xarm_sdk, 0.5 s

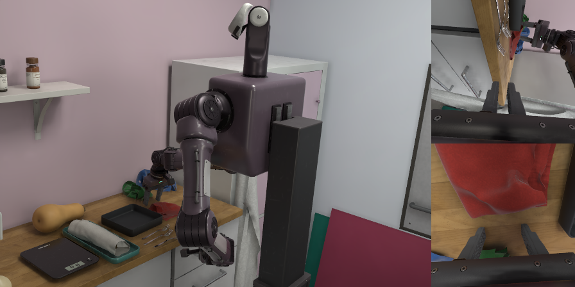R 629 -144 905, 24 0 -97, 1 100 0, 60. L 251 -25 912, 80 -57 -21, 17 -12 98, 14. Base. Camera -739 1156 1708, 60 -75 -27, -77 -64 6
right.set_servo_cartesian([629.4, -143.7, 904.8, -180.0, 14.1, 179.3])
right.set_gripper_position(462)
left.set_servo_cartesian([251.0, -25.3, 912.4, 102.1, -0.1, 54.7])
left.set_gripper_position(106)
base.move(0.0, 0.0, 0.0)

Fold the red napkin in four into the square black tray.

right.set_servo_cartesian([619.8, -143.3, 895.6, -179.9, 14.1, 179.3])
left.set_servo_cartesian([251.0, -25.1, 912.4, 102.1, -0.1, 54.7])
base.move(0.0, 0.1, 0.0)
